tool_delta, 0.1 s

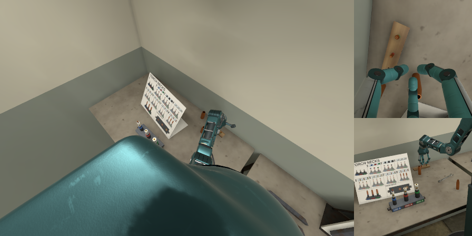R 259 780 390, -1 100 -1, -83 -1 -56, 20, tips 0 -19 152, 16 9 152, -16 9 153. Base. Camera 867, 0 85 53, 100 0 0

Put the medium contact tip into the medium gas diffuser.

R489456512501500501501t500501500i501500500m500500499 B500500500
